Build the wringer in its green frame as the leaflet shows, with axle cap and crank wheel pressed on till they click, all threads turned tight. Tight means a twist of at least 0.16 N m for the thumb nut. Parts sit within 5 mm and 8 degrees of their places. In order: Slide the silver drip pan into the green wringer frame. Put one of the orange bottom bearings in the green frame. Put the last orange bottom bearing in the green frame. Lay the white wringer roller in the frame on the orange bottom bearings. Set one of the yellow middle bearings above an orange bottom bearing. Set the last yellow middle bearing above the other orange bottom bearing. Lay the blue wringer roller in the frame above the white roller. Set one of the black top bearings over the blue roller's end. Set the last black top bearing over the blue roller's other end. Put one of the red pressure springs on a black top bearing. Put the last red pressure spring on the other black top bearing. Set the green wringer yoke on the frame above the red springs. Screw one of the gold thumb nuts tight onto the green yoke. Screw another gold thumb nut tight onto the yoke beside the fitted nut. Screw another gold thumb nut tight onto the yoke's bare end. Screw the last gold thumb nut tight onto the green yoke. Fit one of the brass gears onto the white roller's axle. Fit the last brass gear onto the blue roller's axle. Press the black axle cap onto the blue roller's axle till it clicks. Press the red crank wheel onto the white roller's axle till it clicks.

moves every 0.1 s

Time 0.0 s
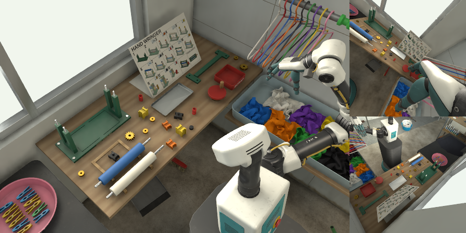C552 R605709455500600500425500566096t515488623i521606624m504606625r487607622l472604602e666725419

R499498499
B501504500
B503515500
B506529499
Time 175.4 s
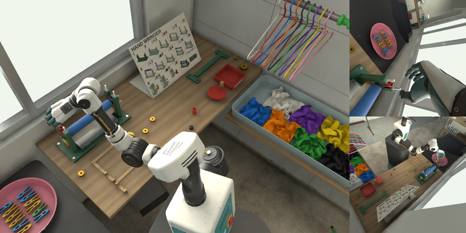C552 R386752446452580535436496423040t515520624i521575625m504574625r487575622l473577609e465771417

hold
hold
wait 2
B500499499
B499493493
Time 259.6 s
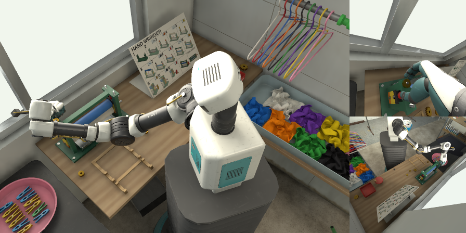C552 R375765454498600500486500599038t513519625i524571625m506572625r490540566l479539559e454748428

hold
hold
hold
hold
R502497499500488500500
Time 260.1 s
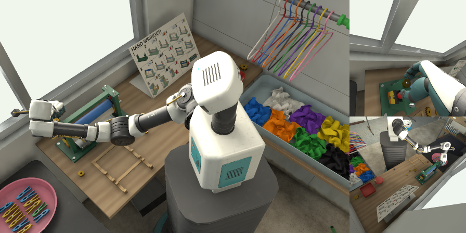C552 R375765454498600499485500599034t514522625i524571625m506571625r490540566l479539559e453749428

R502496499500474500500
R503497500500460500500
R503498501500451500500
R503499500500446501500
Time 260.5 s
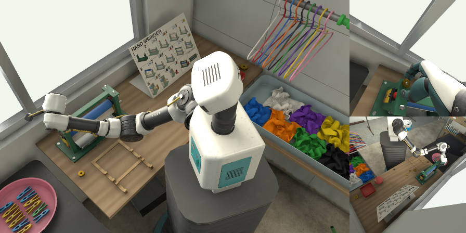C552 R375765454499600499432500573034t514522625i524571625m506571625r490540566l479539559e461756437

R502499500500447501500
R502499499499456500500
R502498499499465500500
R501498498499479500500
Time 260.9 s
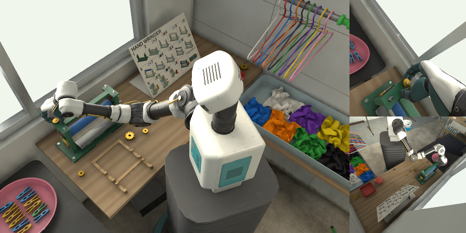C552 R376765454500600498403500523034t516522625i524571625m506571625r490540566l479539559e468758456

R501498499
hold
hold
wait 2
R501499500
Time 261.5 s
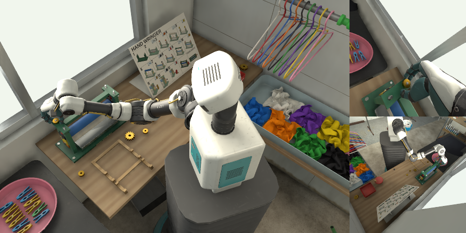C552 R375765454500600498402500521033t516523625i524571625m506571625r490540566l479539559e469757458

hold
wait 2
Rt499511500i500489500m500489500
Rt500509498i500496499m500495498r500500499
Rt502524492i499488497m500488495r500500497l500501498
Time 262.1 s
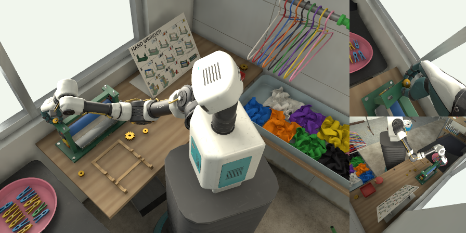C552 R375765454500600498402500521022t515529625i524565625m506566626r490540566l479539559e469757458

Rt504534485i498485494m499483492l501500497
Rt504532486r500500497l501500497
R501497500t504534484i497484494m499482492r500500497l501501497
R501497500500507501500t503531486i497486495m500484493r500500497l501500498
